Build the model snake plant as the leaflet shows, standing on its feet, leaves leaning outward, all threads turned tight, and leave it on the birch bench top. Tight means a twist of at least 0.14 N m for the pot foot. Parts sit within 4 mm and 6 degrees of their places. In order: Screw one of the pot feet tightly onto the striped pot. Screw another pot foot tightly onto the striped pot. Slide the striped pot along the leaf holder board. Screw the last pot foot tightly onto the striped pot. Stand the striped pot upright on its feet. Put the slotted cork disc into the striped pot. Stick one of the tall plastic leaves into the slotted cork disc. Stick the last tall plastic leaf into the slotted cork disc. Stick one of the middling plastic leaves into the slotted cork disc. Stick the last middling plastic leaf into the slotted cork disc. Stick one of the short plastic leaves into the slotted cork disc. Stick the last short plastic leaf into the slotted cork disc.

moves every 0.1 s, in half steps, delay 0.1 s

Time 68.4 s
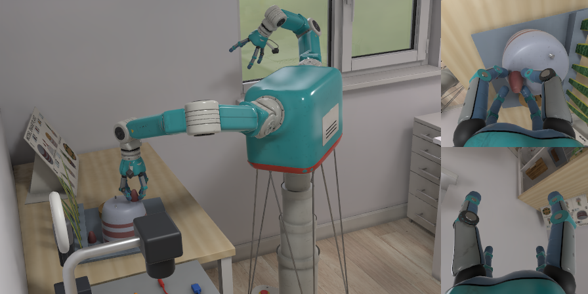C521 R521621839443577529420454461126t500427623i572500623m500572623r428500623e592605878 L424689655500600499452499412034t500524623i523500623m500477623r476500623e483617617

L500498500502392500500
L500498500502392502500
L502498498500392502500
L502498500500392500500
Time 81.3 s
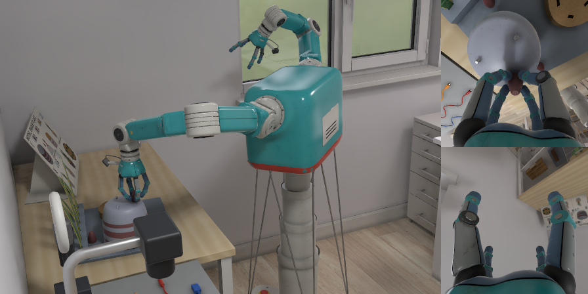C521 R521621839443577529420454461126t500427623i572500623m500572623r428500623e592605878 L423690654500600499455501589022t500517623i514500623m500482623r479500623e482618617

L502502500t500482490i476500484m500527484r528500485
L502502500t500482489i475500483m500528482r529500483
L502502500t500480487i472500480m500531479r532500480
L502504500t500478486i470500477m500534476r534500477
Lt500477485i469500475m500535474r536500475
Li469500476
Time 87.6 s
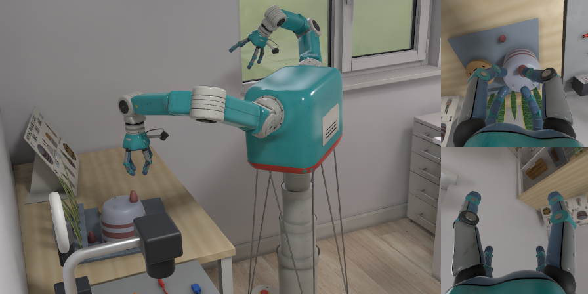C521 R521621839443577529420454461126t500427623i572500623m500572623r428500623e592605878 L429671662500600500587500451037t500525623i525500623m500475623r475500623e487607619

L516516520502400500500
L515520522502402500500
L517528522502400500500
L518534520502400500500
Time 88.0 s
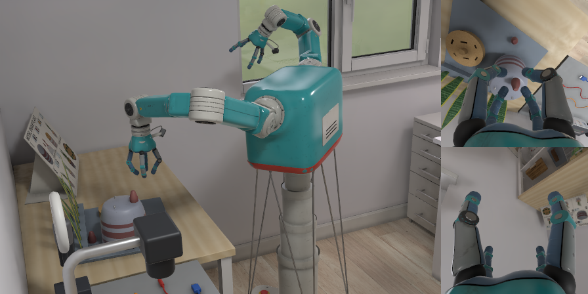C521 R521621839443577529420454461126t500427623i572500623m500572623r428500623e592605878 L432676667500600500597500524037t500525623i525500623m500475623r475500623e486609619

L516548520502404500500
L514562520502408500500
L514570518502414500500
L514572516502420500500
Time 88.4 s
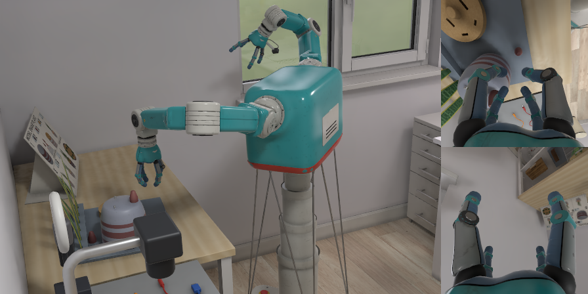C521 R521621839443577529420455461126t500427623i572500623m500572623r428500623e592605878 L436689671500600500560500580037t500525623i525500623m500475623r475500623e482620617

L512570514500430500500
L509564511500442500500
L507558509502462500500
L505552505502480500500
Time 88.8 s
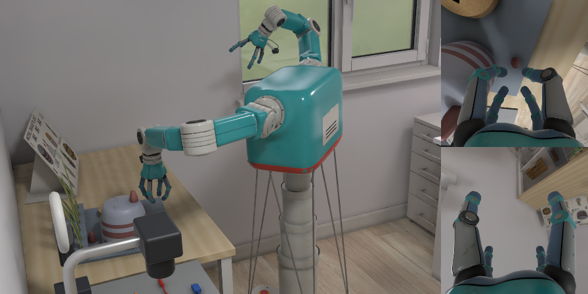C521 R521621839443577529420455461126t500427623i572500623m500572623r428500623e592605878 L438704673500600500521500598037t500525623i525500623m500475623r475500623e479632616

L502542502500492502500
L500532500
L500516498
hold
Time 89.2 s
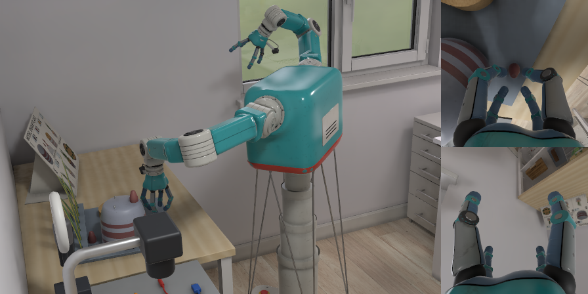C521 R521621839443577529420454461126t500427623i572500623m500572623r428500623e592605878 L438712674500600500518500598037t500525623i525500623m500475623r475500623e478638616

L500498500500500500500
L502498500
hold
hold
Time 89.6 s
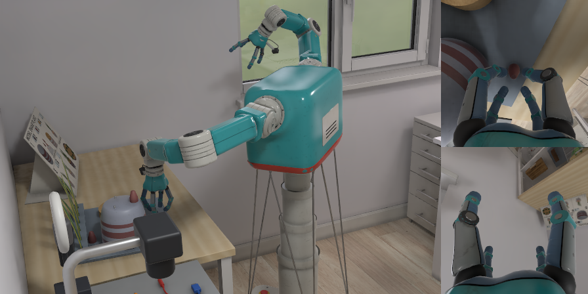C521 R521621839443577529420454461126t500427623i572500623m500572623r428500623e592605878 L438712674500600500518500598037t500525623i525500623m500475623r475500623e478638616

L500518498
L501540496500498500500
L501544496
L500538498
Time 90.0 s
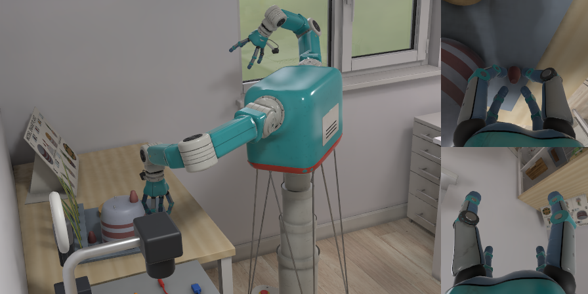C521 R521621839443577529420455461126t500427623i572500623m500572623r428500623e592605878 L438718673500600500517500599037t500525623i525500623m500475623r475500623e478643616

L500528500
L500520500
L500510500
hold
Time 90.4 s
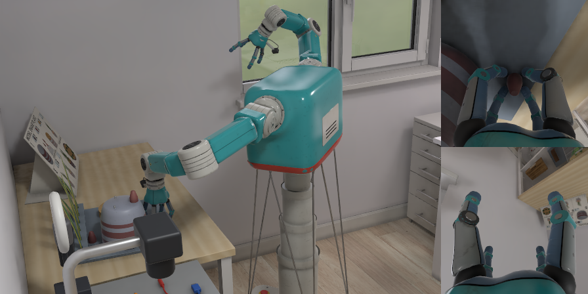C521 R521621839443577529420454461126t500427623i572500623m500572623r428500623e592605878 L438724673500600500517500599037t500525623i525500623m500475623r475500623e478647617

hold
Lt500496500i497500500m500503500r504500500
Lt500495500i496500500m500504500
Lt500495500i496500500m500504500r505500500
Lt500495500i496500500m500504500r505500500
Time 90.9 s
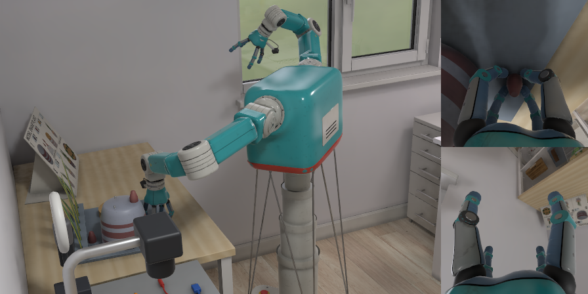C521 R521621839443577529420454461126t500427623i572500623m500572623r428500623e592605878 L438724673500600500517500599029t500521623i522500623m500478623r479500623e478647617

Lt500495500i496500500m500504500r505500500
Lt500495500i496500500m500504500r505500500
Li496500500m500505500r505500500
Lt500500499i498500500m500499500r500500499
Lt500494497i493500497m500508496r508500496
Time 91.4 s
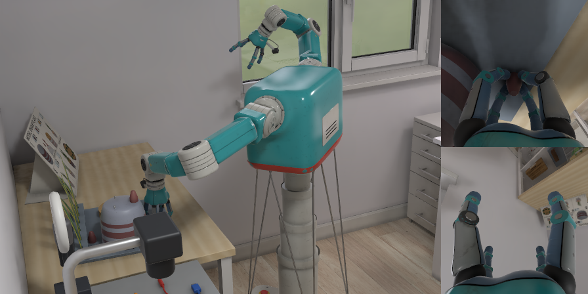C521 R521621839443577529420454461126t500427623i572500623m500572623r428500623e592605878 L438724673500600500517500599023t500517624i519500623m500481624r482500624e478647617

Lt500489494i486500493m500515492r515500492
Lt500485492i481500489m500520489r520500489
Lt500486493i482500490m500519490
Lr519500490
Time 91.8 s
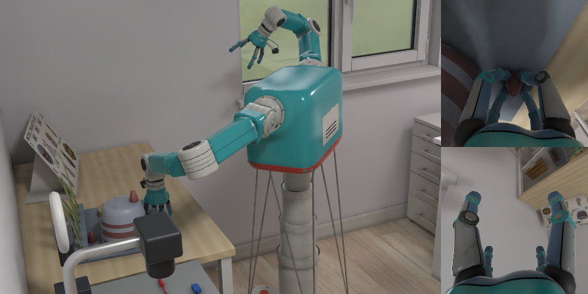C521 R521621839443577529420454461126t500427623i572500623m500572623r428500623e592605878 L438724673500600500517500599020t500515622i517500622m500482622r484500622e478647617

Lt500491496i489500495m500513494r513500494
hold
L502492498
L502470498
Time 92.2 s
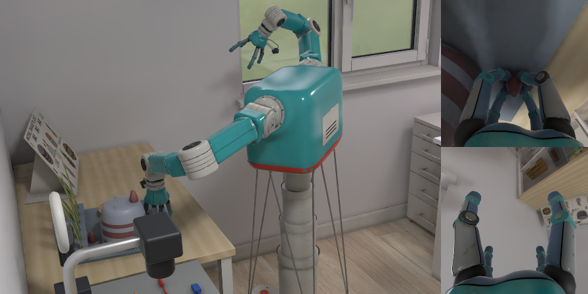C521 R521621839443577529420454461126t500427623i572500623m500572623r428500623e592605878 L438724673500600500517500599020t500516623i517500622m500482622r484500623e478646617

L502442496500498500500
L506420487500494500500
L514408472500488498500
L519412458500484498500
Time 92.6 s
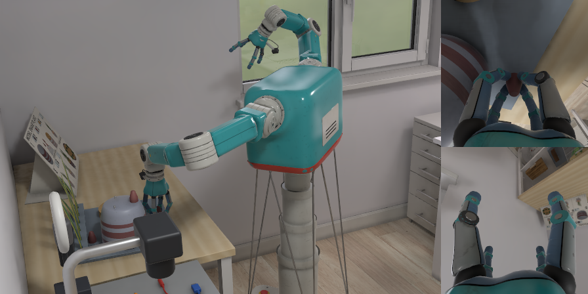C521 R521621839443577529420455461126t500427623i572500623m500572623r428500623e592605878 L439710671500600500513500599020t500516623i517500622m500482622r484500623e481630615

L520418452500480500500e542328532
L513416445500474500500i488500494e551350541
L495406433500464500500t500490495i487500494m500514494r514500493e560386534
L475408428500458500500i488500494m500513494
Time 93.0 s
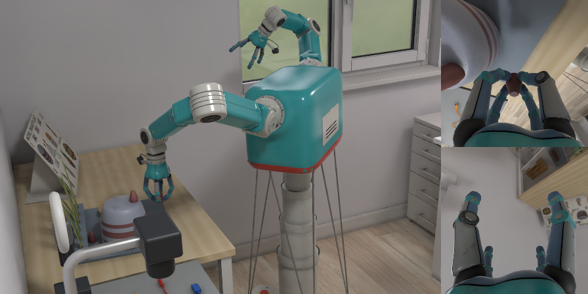C521 R521621840443577529420454461126t500427623i572500623m500572623r428500623e592605878 L442692660500600500495500600020t500516623i517500622m500482622r484500623e492597622

L454416432500452500500
L437434441500452500500
L422462462500460500500
L418486477500466498500
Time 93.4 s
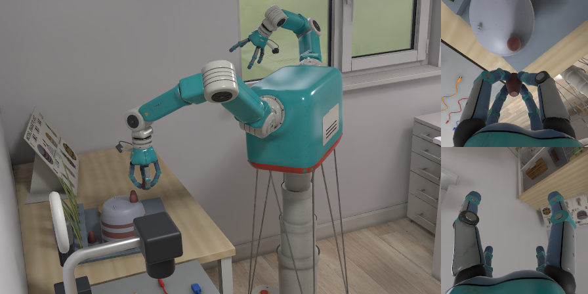C521 R521621839443577529420454461126t500427623i572500623m500572623r428500623e592605878 L430676646499600500462500592020t500516623i517500622m500482622r484500623e492597623

L421500488500472500500t500489495i486500493m500515493r515500492
L433510491500478502500t500488494i484500492m499517492r517500491
L448518493500484502500t500487493i482500491m499519491r519500490
L466526498498490500500
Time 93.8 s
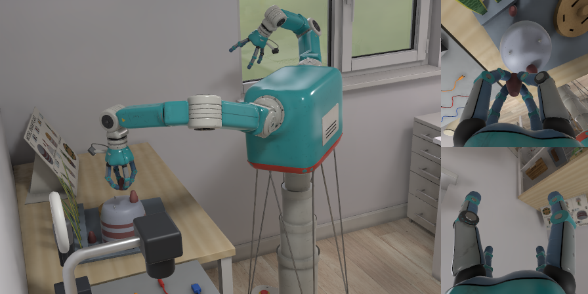C521 R521621839443577529420454461126t500427623i572500623m500572623r428500623e592605878 L414677644500600501445499583020t500515623i517500622m500482622r484500623e481622617

L486528502t500489495i485500493m499516493r516500492
L498522502t500491496i488500495m499513494r513500494
L502510498500500502500m499513494
Li488500494m499513494
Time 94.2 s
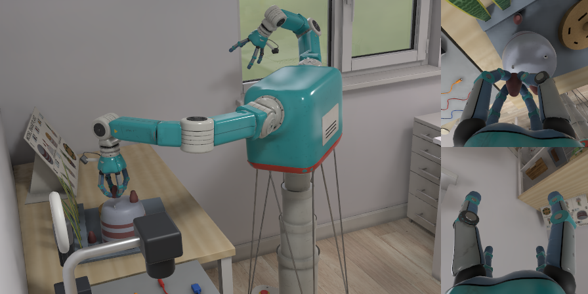C521 R521621839443577529420454461126t500427623i572500623m500572623r428500623e592605878 L411682644500600500442500582020t500516623i517500623m500482623r484500623e478628617

Lm499513494
hold
hold
L496508501
